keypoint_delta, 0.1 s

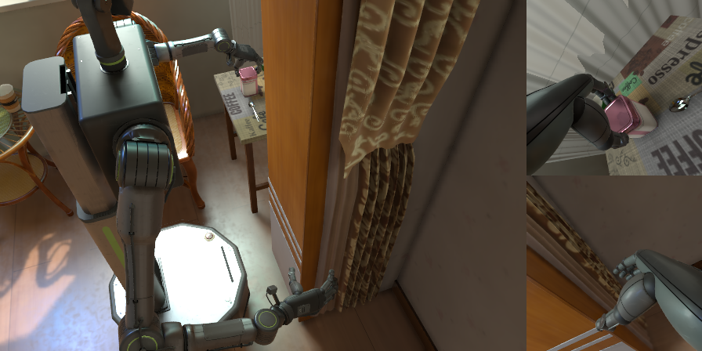R 103 1235 643, 14 38 92, 99 -2 -14, 104, tips 18 -5 148, 25 116 149, 5 116 149, -15 117 145, -34 118 125. L -121 1232 1678, -8 97 25, -95 -1 -30, 75, tips 18 -12 148, 28 -104 149, 8 -104 149, -11 -48 71, -25 -47 64. Camera 1950, -3 76 65, 100 4 0

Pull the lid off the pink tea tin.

R500500500495500501504500499t500499500m500500500r500500500 L500489500514501504485501495t503456490i499523498m500523496r500499498l501500498
